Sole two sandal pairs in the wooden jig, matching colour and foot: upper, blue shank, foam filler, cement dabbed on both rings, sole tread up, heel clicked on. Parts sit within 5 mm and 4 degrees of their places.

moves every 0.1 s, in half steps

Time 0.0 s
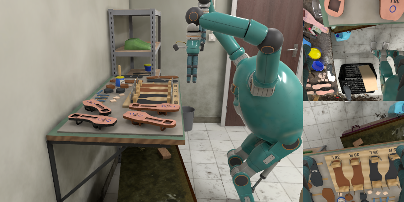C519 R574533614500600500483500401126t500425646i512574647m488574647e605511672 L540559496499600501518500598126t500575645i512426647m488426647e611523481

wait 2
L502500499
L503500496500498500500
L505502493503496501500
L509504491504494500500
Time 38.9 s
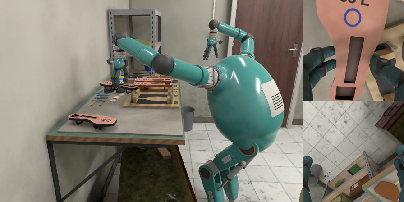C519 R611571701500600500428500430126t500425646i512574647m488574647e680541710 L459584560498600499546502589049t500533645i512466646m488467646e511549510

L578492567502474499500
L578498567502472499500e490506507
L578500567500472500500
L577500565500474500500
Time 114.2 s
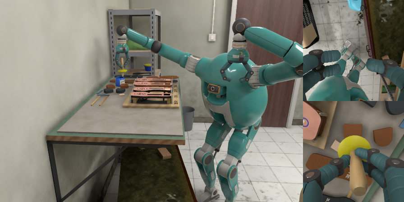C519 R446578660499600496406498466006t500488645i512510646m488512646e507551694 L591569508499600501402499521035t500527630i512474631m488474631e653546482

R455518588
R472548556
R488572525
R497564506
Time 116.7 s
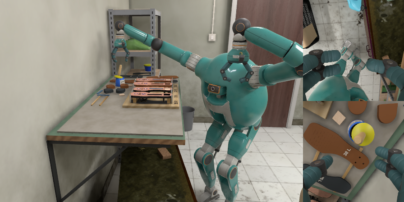C519 R443572679498600497413497451066t500458645i512541646m488542647e508546694 L591570507499600501402499521035t500527630i512474631m488474631e653546482

R515540578502460499500m500499500
R515546578502460499500
R516548576503460501500
R515548574501460502500
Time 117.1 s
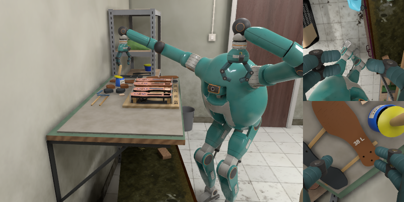C519 R446581696499600498432498427066t500458645i512541646m488541647e514553704 L591569508499600501402499521035t500527630i512474631m488474631e653547482

R515548574500460500500
R514550576502460499500
R514548576503460501500
R516548576501460502500
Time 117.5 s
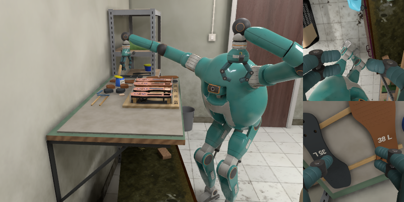C519 R449592713499600499456498410066t500458645i512541646m488541647e520558711 L591569508499600501402499521035t500527630i512474631m488474631e653547482

R515548574500460500500
R515548574500460500500
R513546570502464499500
R514544563502468499500
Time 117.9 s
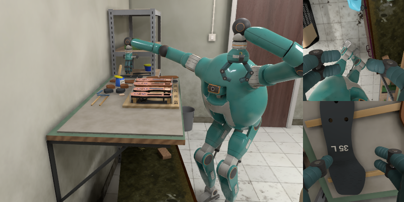C519 R452602728500600499483499401066t500458645i512541646m488541647e524561714 L591569508499600501402499521035t500527630i512474631m488474631e653547482

R510534543501476502500
R504524525501486502500
R501510511500492500500
R499502503
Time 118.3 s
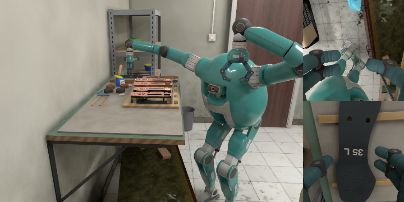C519 R453607733500600499493499400066t500458645i512541646m488541647e525562716 L591569508499600500402499521035t500527630i512474631m488474631e653547482

R500500500
hold
R500502500
R498510501
R496520500501502502500
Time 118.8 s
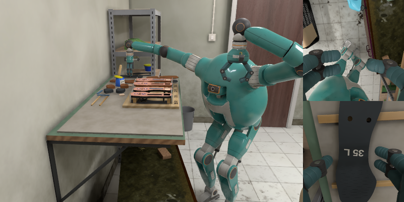C519 R453608734500600499493499400066t500458645i512541646m488541647e525562715 L591569508499600500402499521035t500527630i512474631m488474631e653547482

R496524500
R500524500
R500514500
hold
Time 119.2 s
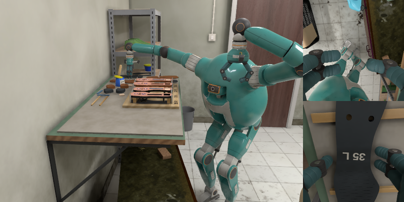C519 R453612734499600499492499400066t500458645i512541646m488541647e525563716 L591569508499600500402499521035t500527630i512474631m488474631e653547482

hold
R500500500t500504500i500496500m500496500
R500502500499498498500t500505500i500495500m500495500
Rt500505500i500495500m500495500
Rt500505500i500495500m500495500
Rt500505500i500495500m500495500
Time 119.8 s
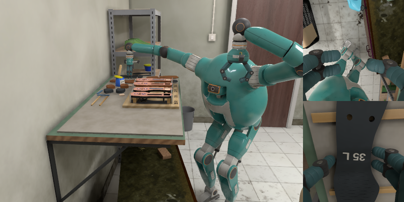C519 R453612734500600499493499400056t500463645i512536646m488536647e525563716 L591569508499600500402499521035t500527630i512474631m488474631e653547482

Rt500505500i500495500m500495500
Rt500501500i500499500m500499500
Rt500511498i500493499m500493499
Rt500521495i500486497m500485497
R500498500t500528491i500479495m500479495
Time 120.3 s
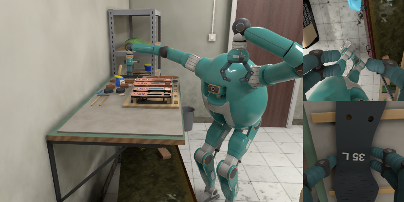C519 R453612734500600499493499400050t500466645i512533646m488533647e525563716 L591569508499600500402499521035t500527630i512474631m488474631e653547482

R500488500
R503476494t500527491i500478494m500477494
R513464474i500478494
R527458453498500501500
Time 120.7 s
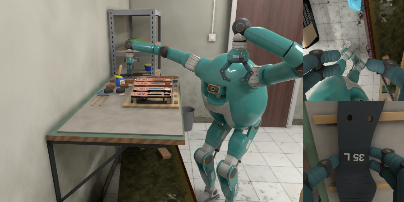C519 R454608731500600499493499400043t500470644i512530646m488531646e526562717 L591569508499600500402499521035t500527630i512474631m488474631e653547482

R543462433498498501500
R554468418e553504530
R556472410500498500500e549486523
R554472407500498500500e543472516
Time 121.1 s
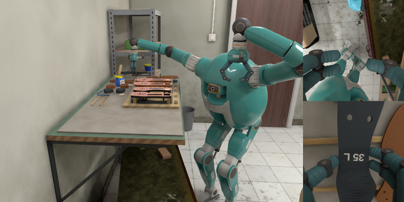C519 R464600715499600499495499400043t500470644i512530646m488530646e537562723 L591569508499600500402499521035t500527630i512474631m488474631e653546482

R551474406e536464508
R550474404497498499500e524468503
R549476403e512486500
R547474402497498499500e499496498
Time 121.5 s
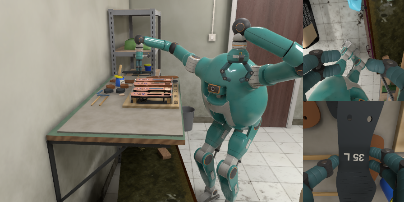C519 R476595694499600499496499400043t500470644i512530646m488530646e543557724 L591569508499600500402499521035t500527630i512474631m488474631e653546482

R544476401e485498494
R543478399497496499500
R540484398
R538492398499498498500
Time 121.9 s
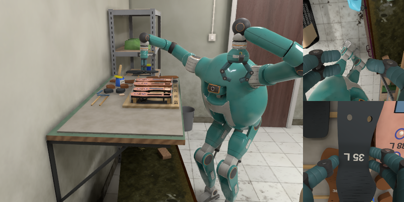C519 R485590673498600499498499400043t500470644i512530646m488530646e538555722 L591569508499600500402499521035t500527630i512474631m488474631e653546482

R535496397500498500500
R532498396
R529500393497498499500
R527500394
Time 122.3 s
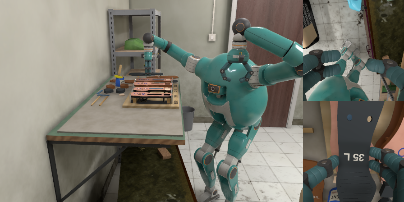C519 R492590650498600499499499400043t500470644i512530646m488530646e527553714 L591569508499600500402499521035t500527630i512474631m488474631e653546482

R526500393500498500500
R523500392500496500500
R520498391
R519498392498498501500e437486414
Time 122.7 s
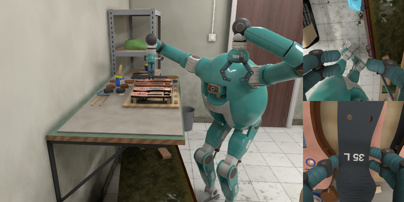C519 R498590626499600499501499400043t500470644i512530646m488530646e510551698 L591569508499600500402499521035t500527630i512474631m488474631e653546482

R517500393498498501500
R516500396498498501500
R514504404
R511508419500498500500
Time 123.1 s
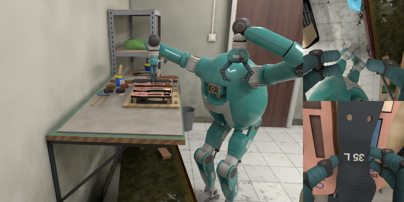C519 R501591604498600499503499400043t500470644i512530646m488530646e499548678 L591569508499600500402499521035t500527630i512474631m488474631e653546482

R505514447
R502518474
R502512492
R502504499
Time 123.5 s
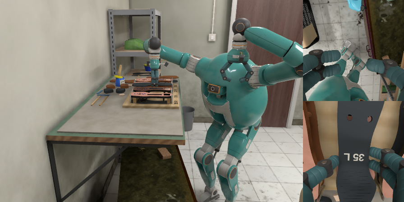C519 R502594596498600499503499400043t500470644i512530646m488530646e496549670 L591569508499600500402499521035t500527630i512474631m488474631e653546482

R500500500498500501500
hold
R501500502
R508506502498500501500
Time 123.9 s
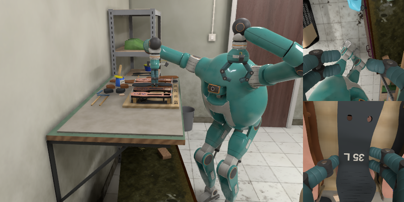C519 R502594596498600499503499400043t500470644i512530646m488530646e496549670 L591569508499600500402499521035t500527630i512474631m488474631e653546482

R514510501496502500500
R510514501
R503516501
R500516500
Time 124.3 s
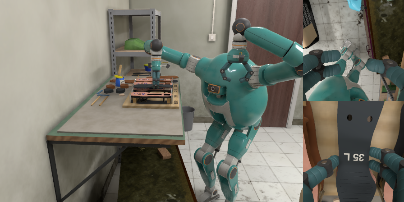C519 R504597596498600497502497400043t500470644i512530646m488530646e496550672 L591569508499600500402499521035t500527630i512474631m488474631e653546482

R500512500
R500508500
hold
hold
Rt500518495i500485496m500484495
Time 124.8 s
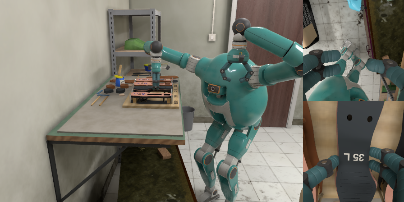C519 R504599596498600497502497400043t500470644i512530646m488530646e496550672 L591569508499600500402499521035t500527630i512474631m488474631e653546482

R500498500t500506499i500495499m500494499
Rt500499500i500501500m500501500
R500496500t500498500i500502500m500502500
R500486500t500498500i500503500m500503500e504486500
